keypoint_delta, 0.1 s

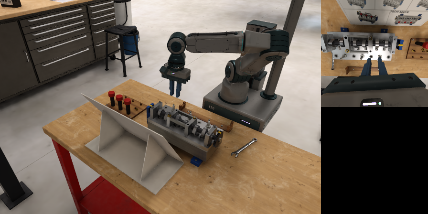R 64 550 873, 0 100 -1, -85 0 52, 18. Base. Camera 783, 0 58 81, 100 0 0

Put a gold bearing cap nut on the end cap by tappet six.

R459508537499501501499500502 B500500500
